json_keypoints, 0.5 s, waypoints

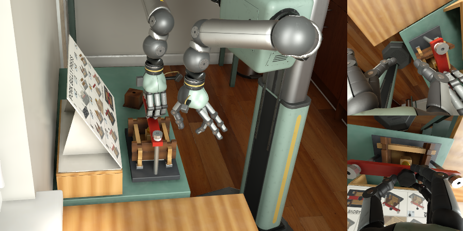R 465 41 189, 0 1 -100, 8 100 1, 38, tips 0 -26 145, 23 20 145, 0 31 147, -23 20 145. L 416 219 223, 0 0 -100, 67 -74 0, 38, tips 0 29 145, 23 -102 129, 0 -27 146, -23 -103 129. Base. Camera 1032 1304 1078, -38 -74 -55, -91 42 6
{"right": {"points": [464.9, 40.1, 308.8, 462.8, 11.7, 188.6, 467.3, 69.9, 189.0], "thumb": [0.0, -25.6, 144.6], "index": [23.0, 20.1, 145.2], "middle": [0.0, 30.5, 147.2], "ring": [-23.0, 20.5, 145.5]}, "left": {"points": [415.5, 218.5, 343.4, 434.9, 197.4, 223.4, 396.3, 240.3, 223.5], "thumb": [0.0, 28.9, 145.1], "index": [23.0, -102.4, 129.1], "middle": [0.0, -26.6, 146.2], "ring": [-23.0, -102.5, 129.2]}, "base": [0.0, 0.0, 0.000]}

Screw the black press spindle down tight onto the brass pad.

{"right": {"points": [464.0, 41.4, 307.4, 445.6, 29.5, 187.4, 481.9, 54.3, 187.4], "thumb": [0.0, -23.7, 144.6], "index": [23.0, 21.0, 145.2], "middle": [0.0, 27.4, 147.2], "ring": [-23.0, 18.4, 144.8]}, "left": {"points": [415.1, 218.5, 343.3, 434.4, 197.6, 223.2, 396.1, 240.2, 223.4], "thumb": [0.0, 28.8, 145.2], "index": [23.0, -102.1, 129.4], "middle": [0.0, -26.4, 146.2], "ring": [-23.0, -102.4, 129.3]}, "base": [0.0, 0.1, 0.000]}
